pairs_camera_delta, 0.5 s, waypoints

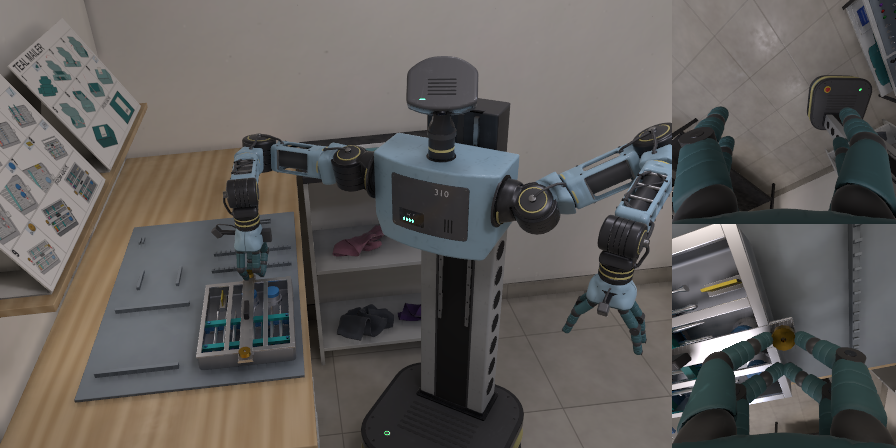R -198 117 1605, 7 85 52, 15 -52 84, 19, tips 18 -18 130, 19 18 130, -19 6 126, -19 -6 126. L 524 211 1275, 6 85 52, -84 -23 48, 112, tips 19 66 131, 19 -66 131, -19 -66 131, -19 66 131. Base. Camera 980, -6 -86 -51

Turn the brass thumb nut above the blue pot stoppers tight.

R: position x=-5 y=+5 z=-8 rotation rx=+2.0 ry=+28.0 rz=+17.0 grip=-15 thumb thumb_x=+0 thumb_y=+14 thumb_z=-6 index index_x=+0 index_y=-23 index_z=-10 middle middle_x=+0 middle_y=-10 middle_z=-5 ring ring_x=+0 ring_y=+10 ring_z=-5 | L: position x=+0 y=-1 z=+0 | base forward=+0 left=+0 turn_left=+0.0
